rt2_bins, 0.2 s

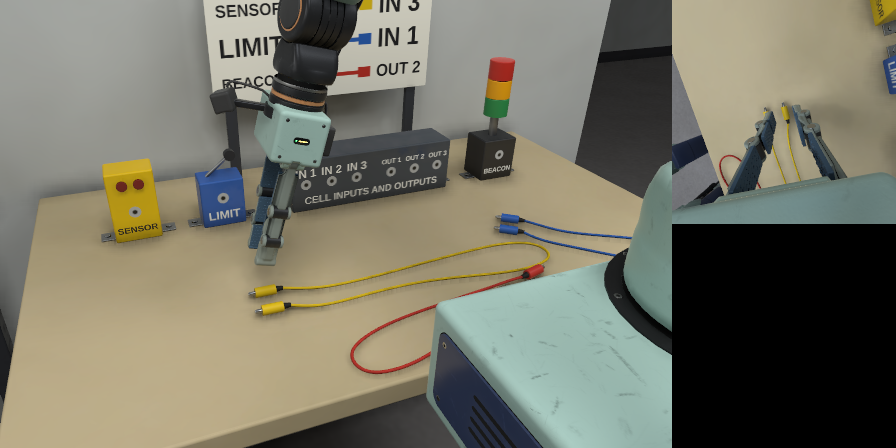R 480 180 883, 1 27 -96, 100 -3 0, 32. Base. Camera -132 315 1250, 82 -31 -48, -36 -93 0

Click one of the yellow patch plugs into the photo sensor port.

0 127 125 114 128 128 128 196 128 128 128
